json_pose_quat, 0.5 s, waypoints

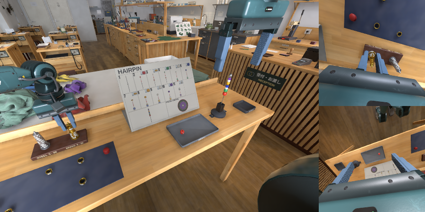R 347 -332 371, 0 0 -100, 0 100 0, 110. L 570 155 125, 0 0 -100, -15 99 0, 22. Base. Camera 111 -31 476, 76 -29 -59, -36 -93 0
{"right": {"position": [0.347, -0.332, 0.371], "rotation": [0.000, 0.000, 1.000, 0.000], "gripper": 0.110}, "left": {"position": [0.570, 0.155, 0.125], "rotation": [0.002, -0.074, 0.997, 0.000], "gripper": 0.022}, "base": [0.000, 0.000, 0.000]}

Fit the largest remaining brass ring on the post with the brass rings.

{"right": {"position": [0.348, -0.332, 0.371]}, "left": {"position": [0.618, 0.174, 0.131], "rotation": [0.003, -0.079, 0.997, 0.004], "gripper": 0.013}}
